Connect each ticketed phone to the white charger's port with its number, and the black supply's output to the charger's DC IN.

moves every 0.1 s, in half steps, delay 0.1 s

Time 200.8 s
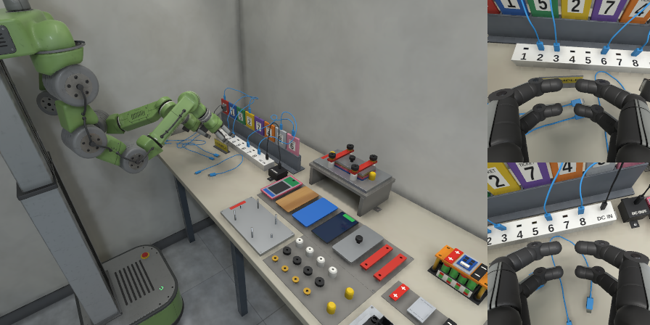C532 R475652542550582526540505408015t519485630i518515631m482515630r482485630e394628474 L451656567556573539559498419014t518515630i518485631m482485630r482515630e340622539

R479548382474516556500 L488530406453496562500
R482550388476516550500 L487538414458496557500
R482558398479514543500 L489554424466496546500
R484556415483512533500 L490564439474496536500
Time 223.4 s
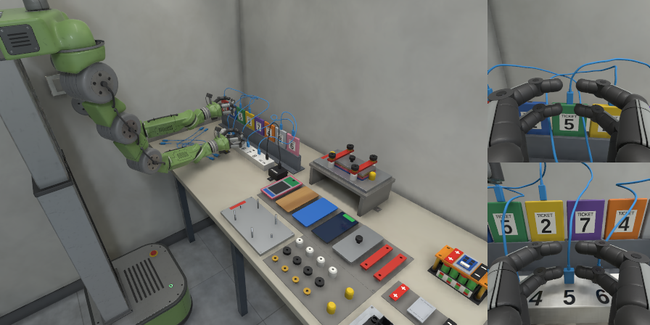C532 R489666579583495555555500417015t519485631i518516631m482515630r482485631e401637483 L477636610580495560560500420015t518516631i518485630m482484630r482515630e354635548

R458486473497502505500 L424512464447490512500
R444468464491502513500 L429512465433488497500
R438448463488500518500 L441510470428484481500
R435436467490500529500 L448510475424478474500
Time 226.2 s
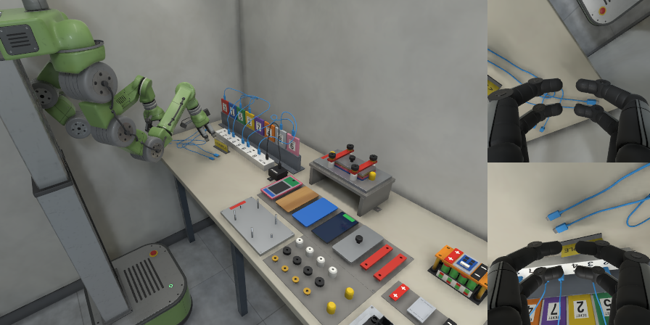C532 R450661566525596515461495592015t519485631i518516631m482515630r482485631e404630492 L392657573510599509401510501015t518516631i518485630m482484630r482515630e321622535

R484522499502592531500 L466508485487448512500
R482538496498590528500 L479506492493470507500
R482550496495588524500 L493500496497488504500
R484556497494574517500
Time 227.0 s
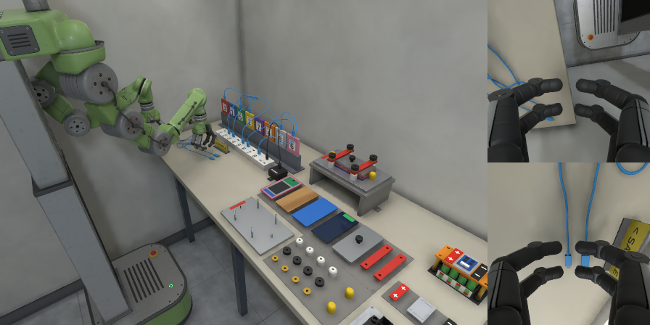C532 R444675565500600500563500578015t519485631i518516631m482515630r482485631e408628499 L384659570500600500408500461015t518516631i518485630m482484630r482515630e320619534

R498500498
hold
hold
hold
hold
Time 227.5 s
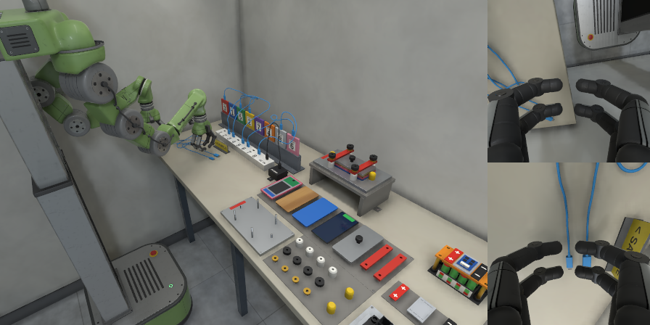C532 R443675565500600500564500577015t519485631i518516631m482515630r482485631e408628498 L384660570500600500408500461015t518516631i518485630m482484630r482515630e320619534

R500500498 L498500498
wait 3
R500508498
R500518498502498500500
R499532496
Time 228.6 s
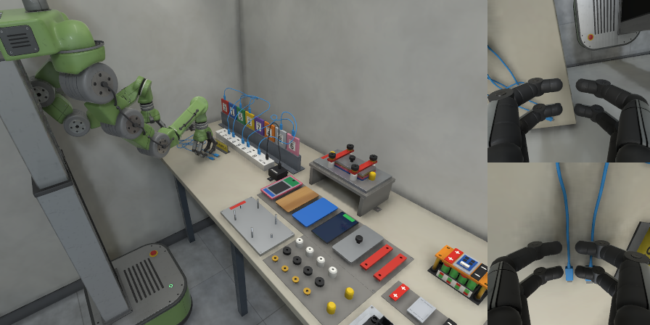C532 R444684565500600500563500578015t519485631i518516631m482515630r482485631e408629497 L384660570500600500408500461015t518516631i518485630m482484630r482515630e320619534

R500514498
R500506498
R498502498
hold
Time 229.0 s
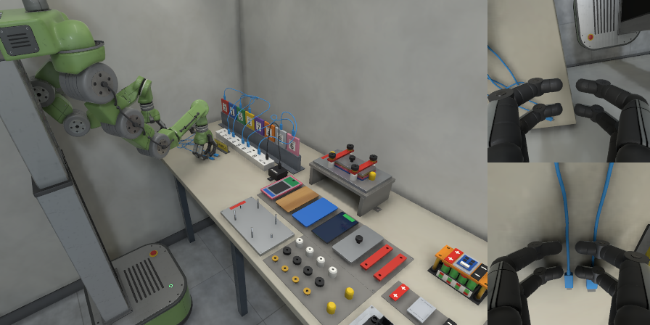C532 R444687565500600500563500578015t519485631i518516631m482515630r482485631e408630497 L384660570500600500408500461015t518516631i518485630m482484630r482515630e320619534

hold
hold
Rt500505500i500495500m500495500r500505500
hold
Ri500495500r500505500
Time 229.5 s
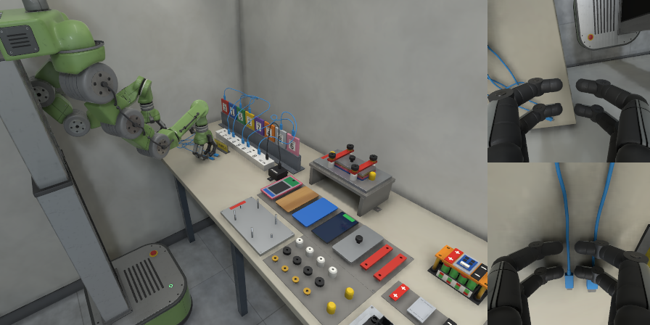C532 R444687565500600500563500578010t519488631i518514631m482513630r482487631e408630497 L384660570500600500408500461015t518516631i518485630m482484630r482515630e320619534

Rt500503500i500495500m500495500r500505500
Rt500503500i500495500m500495500r500505500
Rt500504500i500495500m500495500r500505500
Rt500504500i500495500m500495500r500504500
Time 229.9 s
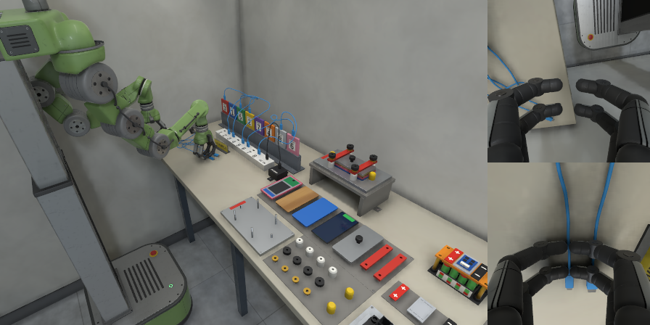C532 R443687565500600500563500578000t519492631i518508631m482508631r482492631e408630497 L384660570500600500408500461015t518516631i518485630m482484630r482515630e320619534

Rt500504500i500495500m500500499r500500499
Rt500505499i500494499m500500499r500500499
R500502498t500501498i500497498m500498498r500503498
Rt500504496i500493495m500493496r500508496 L500500498
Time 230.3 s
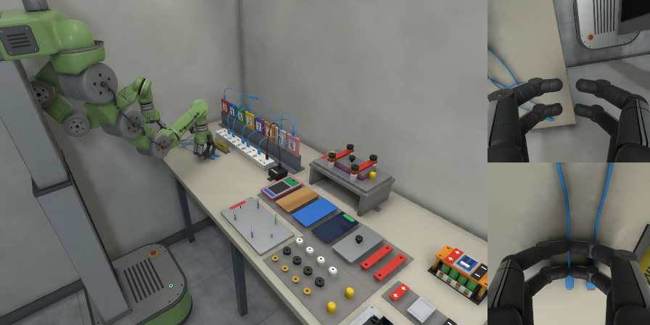C532 R444687565500600500563500578000t519494632i518506632m482508631r482492631e408630497 L384660570500600500408500461015t518516631i518485630m482484630r482515630e320619534

Rt500505496i500491494m500491496r500509496
R498502498t500506496m500490495r500510495
Rt500507496i500490494m500489494r500510494
Ri500489493r500511493
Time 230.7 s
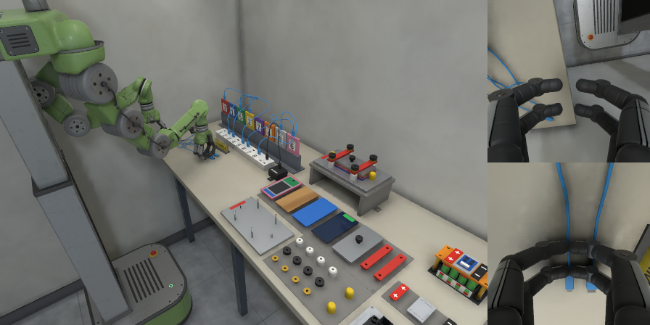C532 R444687565500600500563500578000t519493631i518506631m482508631r482493631e408630497 L384660570500600500408500461015t518516631i518485630m482484630r482515630e320619534

R498500498t500508495i500488493m500488493r500512493
R498492498i500487492m500487492r500513492
R498480498t500509494i500487491
R498460502i500486491m500486491r500514491
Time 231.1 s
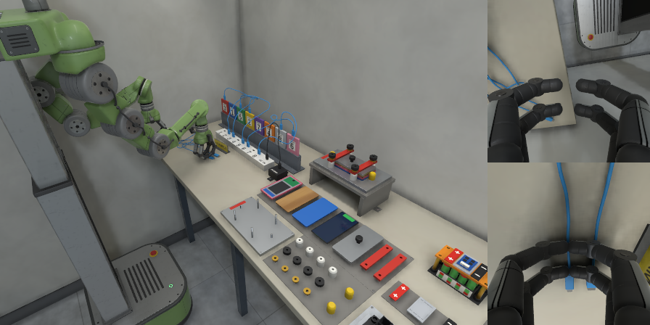C532 R443687565500600500563500578000t519493631i518506632m482508631r482493631e408630497 L384660570500600500408500461015t518516631i518485630m482484630r482515630e320620534

R493440505
R481424514
R466412528
R450406545500496500500
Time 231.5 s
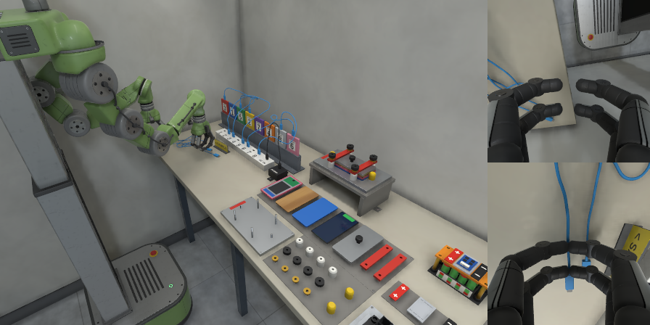C532 R441674567500600501563499578000t519493631i518506632m482508631r482493631e408628499 L384660570500600500408500461015t518516631i518485630m482484630r482515630e320619534

R438404557500492500500
R432404564498488502500
R430404565498490502500
R432402564
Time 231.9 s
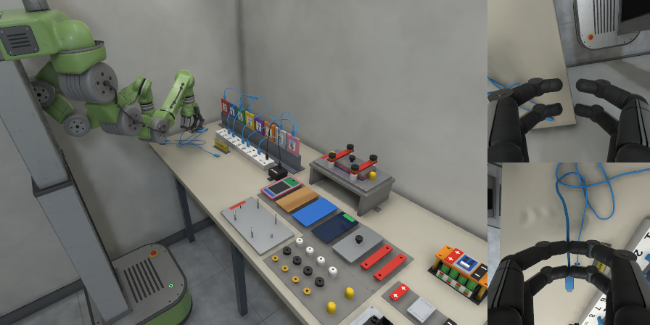C532 R429655579500600500558500581000t519493631i518506632m482508631r482493631e406620509 L384660570500600500408500461015t518516631i518485630m482484630r482515630e320619534

R436400556
R449394543502502500500
R464382527504506499500
R481376513510506500500
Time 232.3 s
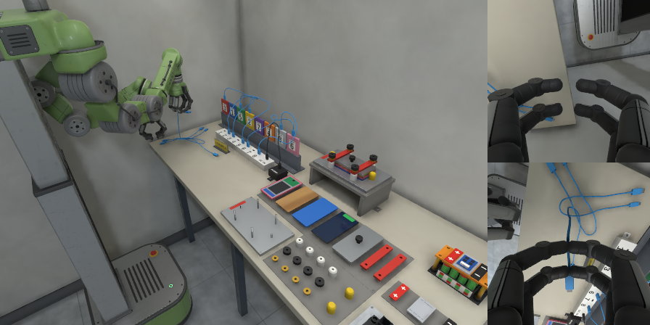C532 R417634591500600500558500582000t519493631i518506632m482508631r482493631e402602520 L384660570500600500408500461015t518516631i518485630m482484630r482515630e320619534

R493370503519504498500
R499380496525500497500
R500390492528496493500
R500408492528496493500
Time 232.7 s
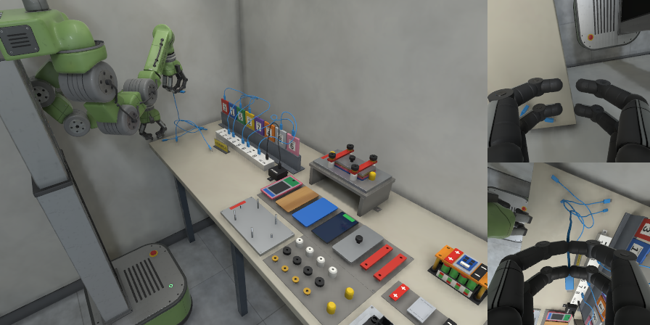C532 R415609592502599514559488580000t519493631i518506632m482508631r482493631e400585518 L384660570500600500408500461015t518516631i518485630m482484630r482515630e320619534

R499420494526498493500
R499428496524500495500
R499432496523502497500
R499432496525502497500
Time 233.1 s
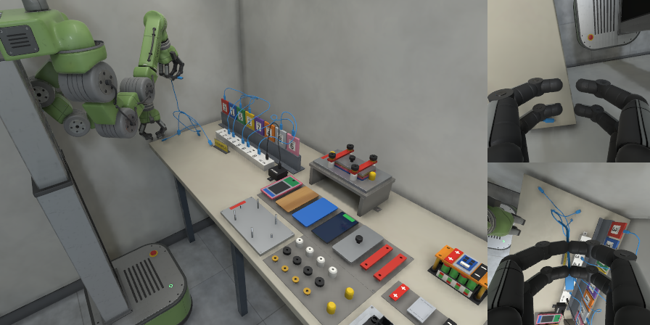C532 R415593592507595532557470576000t519493631i518506631m482508631r482493631e399583515 L384660570500600500408500461015t518516631i518485630m482484630r482515630e320619534

R499434494525502497500
R499432494524502495500
R499432494524500495500
R499432496524498495500
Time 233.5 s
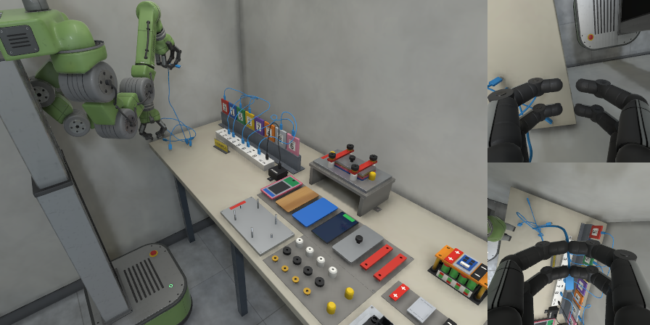C532 R415579592510588547557456569000t519493631i518506631m482508631r482493631e399583514 L384660570500600500408500461015t518516631i518485630m482484630r482515630e320619534

R499434496524498495500
R499434494524498495500
R499432494524498493500
R499434494522496492500
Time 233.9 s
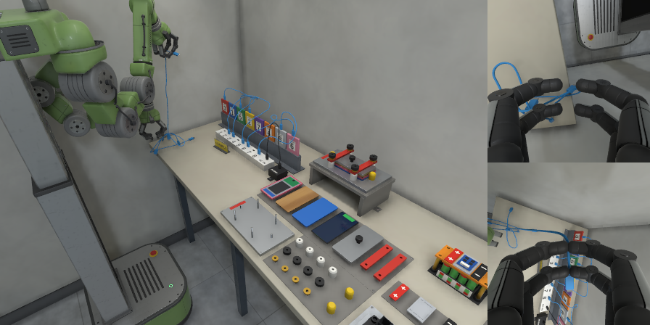C532 R415565592513578561554443562000t519493631i518506632m482508631r482493631e399583515 L384660570500600500408500461015t518516631i518485630m482484630r482515630e320619534

R499438496522496492500
R499446496518496491500
R499460496514498493500
R499476496509498496500
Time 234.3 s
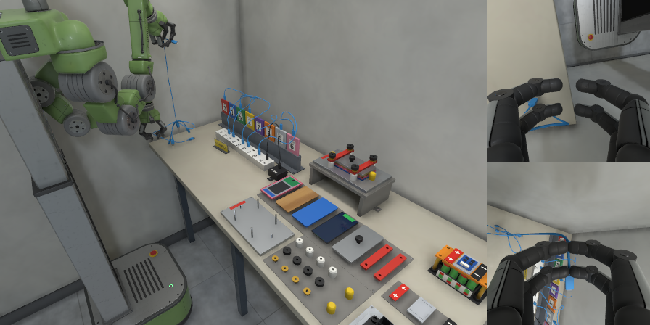C532 R416553592515568572549432555000t519493631i518506632m482508631r482493631e400581517 L384660570500600500408500461015t518516631i518485630m482484630r482515630e320619534

hold
hold
hold
Re491476455
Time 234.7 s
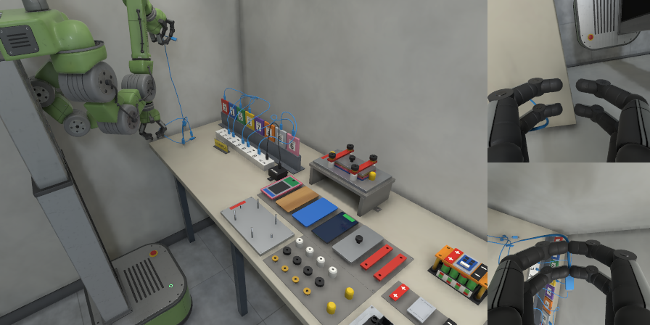C532 R416551592516566574548430553000t519493631i518506632m482508631r482493631e400581518 L384660570500600500408500461015t518516631i518485630m482484630r482515630e320619534

Re491476455
R499500494
hold
R499498496
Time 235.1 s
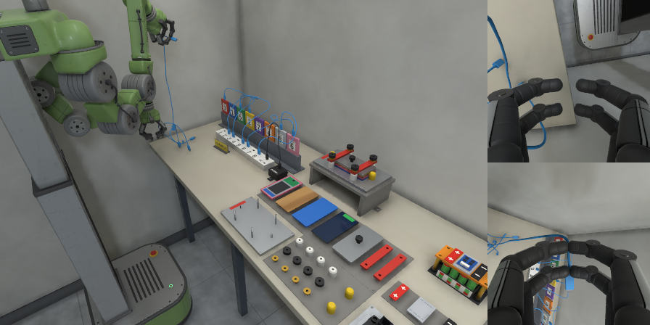C532 R416552592516566573548430553000t519493631i518506631m482508631r482493631e400581518 L384660570500600500408500461015t518516631i518485630m482484630r482515630e320619534

hold
hold
hold
hold
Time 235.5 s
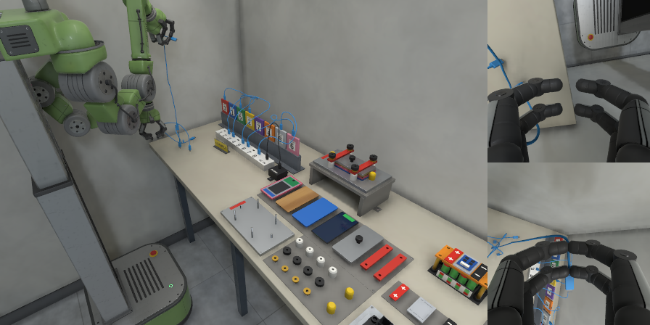C532 R416552592516566573548430553000t519493631i518506631m482508631r482493631e400581518 L384660570500600500408500461015t518516631i518485630m482484630r482515630e320619534

hold
hold
hold
hold
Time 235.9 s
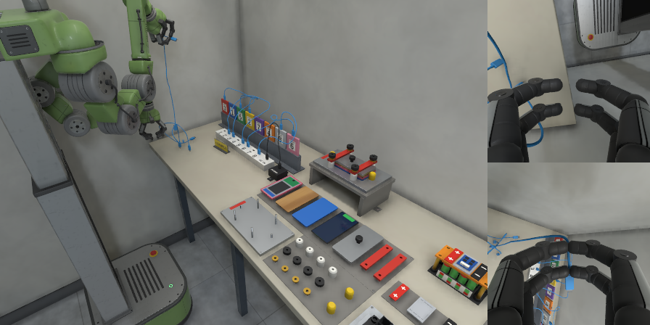C532 R415552592516566573548430553000t519493631i518506631m482508631r482493631e400581518 L384660570500600500408500461015t518516631i518485630m482484630r482515630e320619534

hold
hold
hold
hold
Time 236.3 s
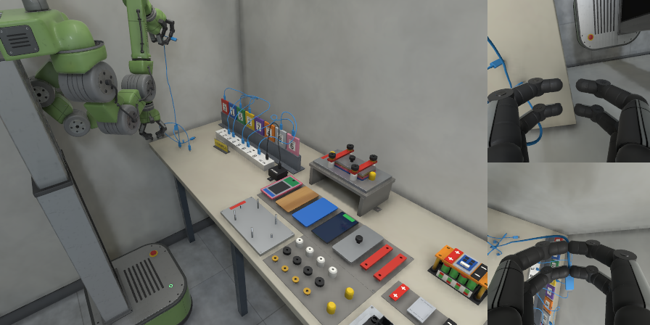C532 R415552592516566573548430553000t519493631i518506631m482508631r482493631e400581518 L384660570500600500408500461015t518516631i518485630m482484630r482515630e320619534

hold
R504500501495494493500
R509502506491488486500e503484495
R518504514484478476500
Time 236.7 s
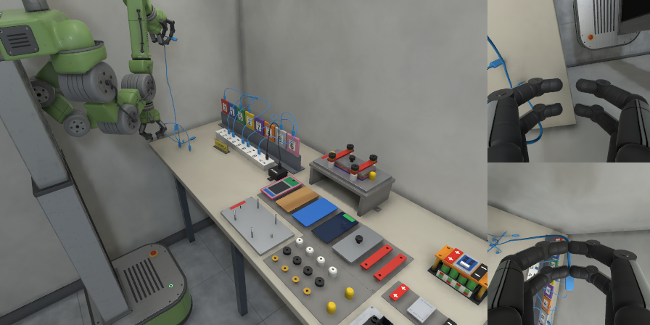C532 R416552592516567572544430556000t519493631i518506631m482508631r482493631e400581518 L384660570500600500408500461015t518516631i518485630m482484630r482515630e320619534

R524506521480468467500
R527508526479460461500
R527508530480458459500
R525508529482456460500
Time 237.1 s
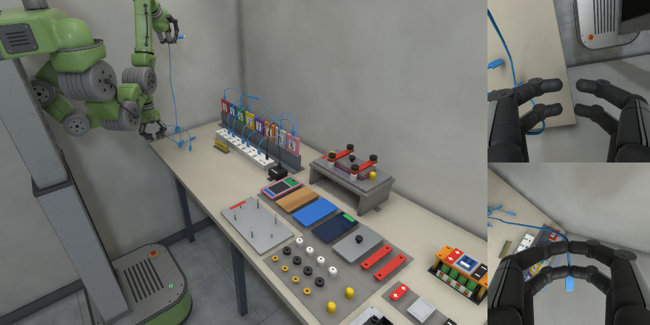C532 R421554597516573566513432572000t519493631i518506631m482508631r482493631e402575518 L384660570500600500408500461015t518516631i518485630m482484630r482515630e320619534

R521508529484456460500
R517508528485454462500
R515508527485454462500
R513508527487452463500
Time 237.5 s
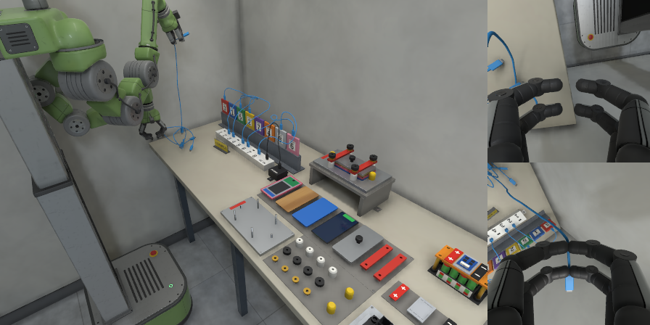C532 R425556604516577562471444578000t519493631i518506631m482508631r482493631e404570521 L384660570500600500408500461015t518516631i518485630m482484630r482515630e320619534

R511510527489452463500
R507510526489452463500
R503508523489452463500
R498506520489452465500
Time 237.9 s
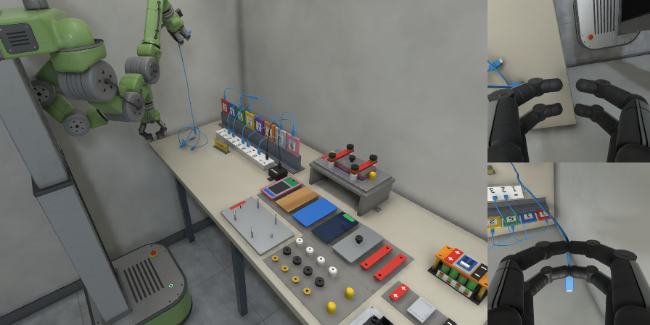C532 R428558610516579560434464565000t519493631i518506631m482508631r482493631e405567523 L384660570500600500408500461015t518516631i518485630m482484630r482515630e320619534

R493506517489452465500
R487504514489450465500
R484504511491450465500
R480500508493450466500
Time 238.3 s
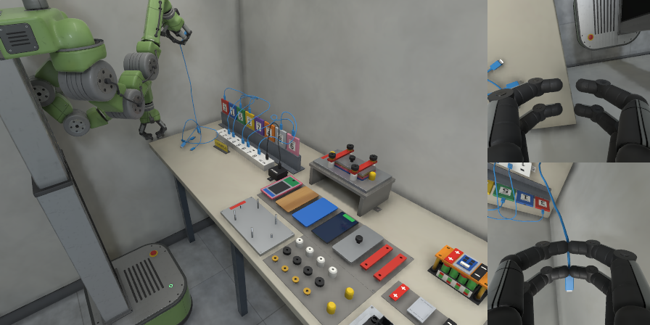C532 R426560614514580558409488539000t519493631i518506631m482508631r482493631e404564525 L384660570500600500408500461015t518516631i518485630m482484630r482515630e320619534

R477500503492452468500
R473498501492450468500
R472498496495450466500
R471500494495450466500
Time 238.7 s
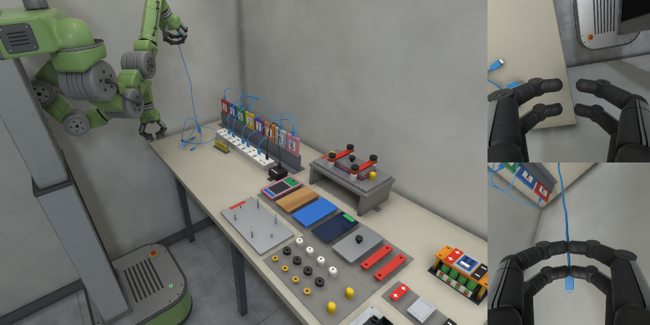C532 R421560616512580558401512505000t519493631i518506631m482508631r482493631e402563525 L384660570500600500408500461015t518516631i518485630m482484630r482515630e320619534

R471498490495450466500
R472498488493450466500
R475498485494452468500
R477498483494454468500
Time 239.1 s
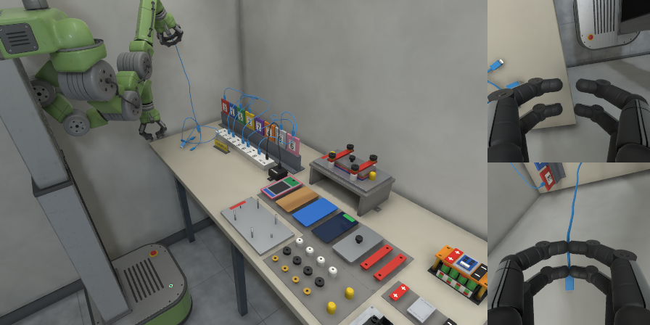C532 R415560615511580559411534470000t519493631i518506631m482508631r482493631e399563523 L384660570500600500408500461015t518516631i518485630m482484630r482515630e320619534

R479498483496456471500
R483498484497466477500
R488498487497478485500
R493498493497488493500
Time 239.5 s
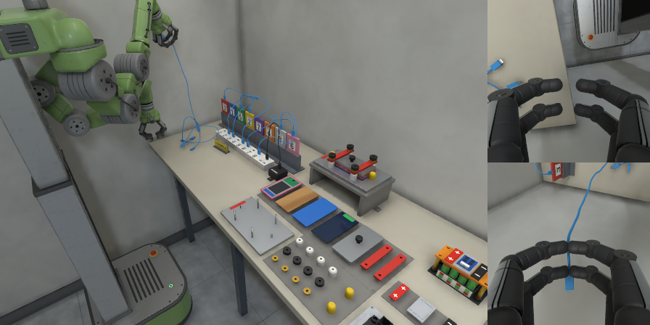C532 R412560612509580559430548447000t519493631i518506631m482508631r482493631e397563520 L384660570500600500408500461015t518516631i518485630m482484630r482515630e320619534

hold
R501498496500500500500
hold
hold
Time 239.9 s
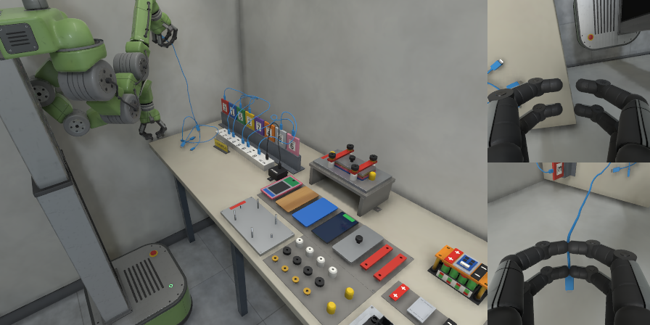C532 R411560612509580559433549444000t519493631i518506631m482508631r482493631e397563519 L384660570500600500408500461015t518516631i518485630m482484630r482515630e320619534

hold
L513488498504502501500t500504500i500496500m500496500r500504500
L528474502510504502500t500506500i500493500m500494500r500507500
L552456504518510504500i500494500m500494500
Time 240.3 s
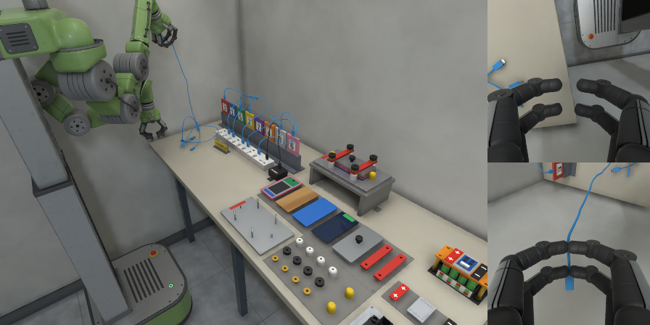C532 R411560612509580559433549444000t519493631i518506631m482508631r482493631e397563519 L386658570500600502408500462019t518518631i518483630m482483630r482517630e320619534

L572446508524514505500
L589444516529516506500
L594454527533520507500
Re498486487 L598474540540522506500
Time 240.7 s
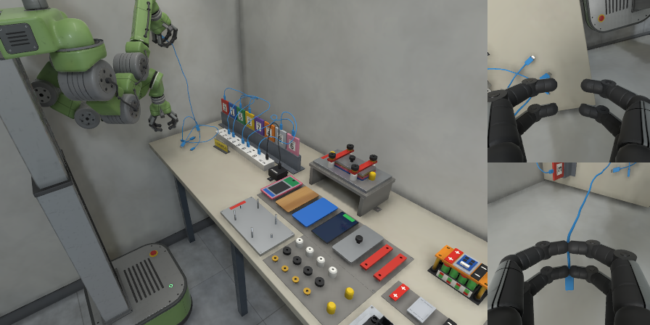C532 R411560612509580559433549444000t519493631i518506631m482508631r482493631e397563519 L401648574497598519404502471027t518522631i518478630m482478631r482522630e332614541

L600492553542524506500
L594504558541522508500
R498498498 L585508556537520508500
L565510544529518506500
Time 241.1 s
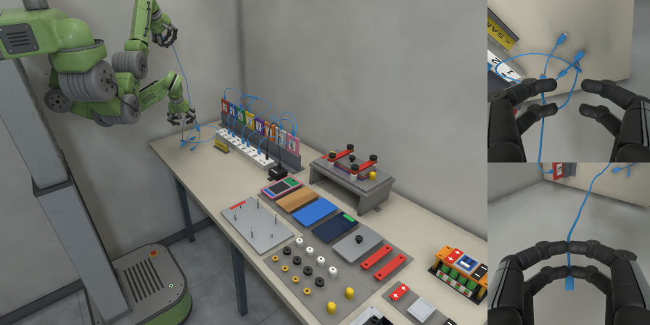C532 R411560612509580559433549444000t519493631i518506631m482508631r482493631e397561518 L421647585495589546401501487027t518522631i518478630m482478631r482522630e349614544

L543506529520512502500
L520502514510506500500
hold
L498500500
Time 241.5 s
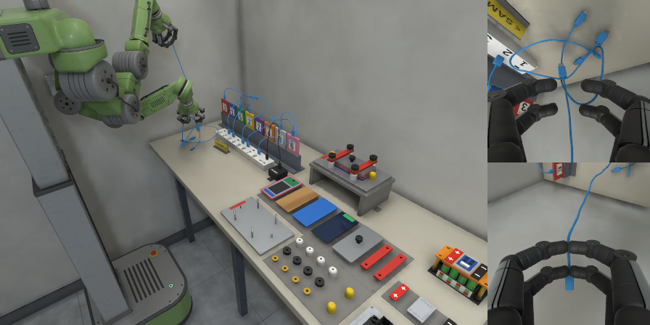C532 R411560612509580559433549444000t519493631i518506631m482508631r482493631e397561518 L429648591497583556400500494027t518522631i518478630m482478631r482522630e357617544

hold
hold
hold
L497492505
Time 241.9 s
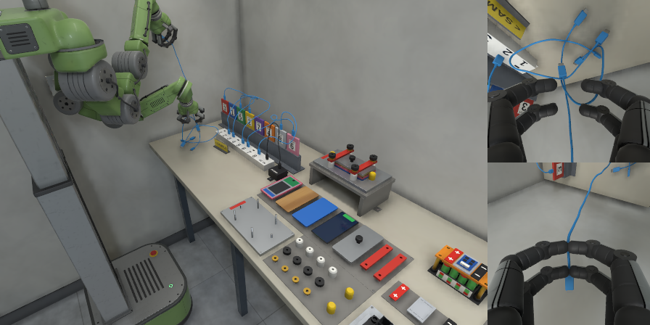C532 R411560612509580559433549444000t519493631i518506631m482508631r482493631e397561518 L429648591497583556400500494027t518522631i518478630m482478631r482522630e357617545

L495482515
L492474529
L491474537
L494484542502500500500
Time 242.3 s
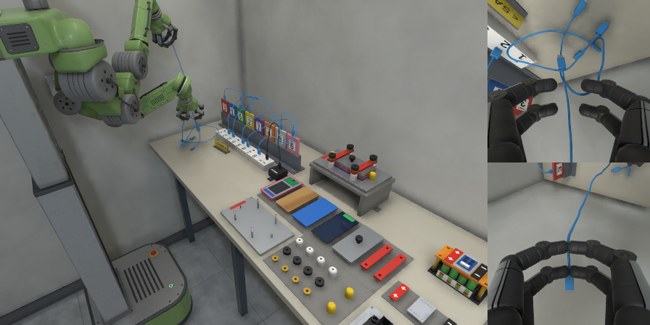C532 R411560612509580559433549444000t519493631i518506631m482508631r482493631e397561518 L428644596497583556400501494027t518522631i518478630m482478631r482522630e357616545

L497500536
L502522523
L504536509
L504548499
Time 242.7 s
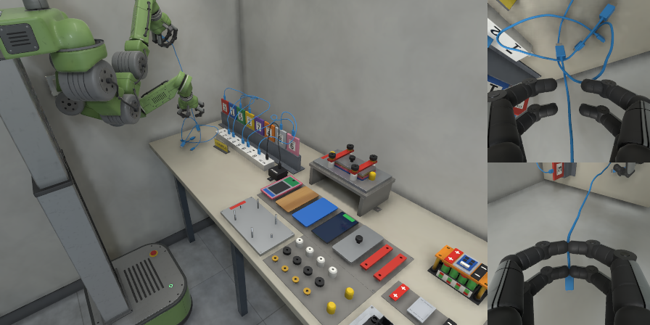C532 R411560612509580559433549444000t519493631i518506631m482508631r482493631e397561518 L428646603497582556400500494027t518522631i518478630m482478631r482522630e358616548

R499496494 L505550495
R497488493 L505550495
R498480491 L505546495
R498474489 L503540496
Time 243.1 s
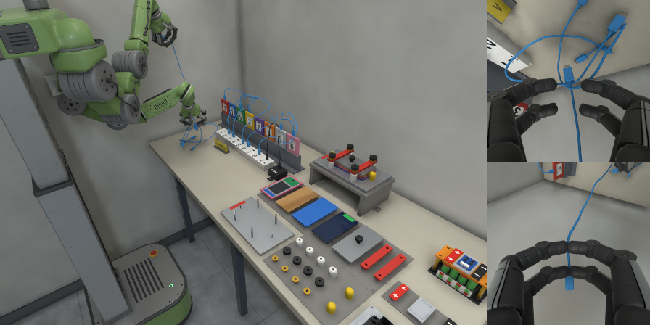C532 R411559612509580559433549444000t519493631i518506631m482508631r482493631e397561518 L429657602497582557400500494027t518522631i518478630m482478631r482522630e358620547

R498472489 L500536498
R498470489 L498534498
R496470487 L498532498
R496468487 L498526498
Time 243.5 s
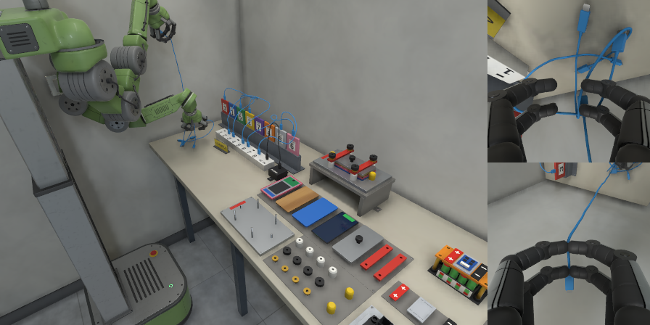C532 R411554610509580559433549444000t519493631i518506632m482508631r482493631e397557518 L429664602497582557400500494027t518522631i518478630m482478631r482522630e357623547

R496470487 L498518498
R498474489 L499508496
R500482492
R499490494 L500500498
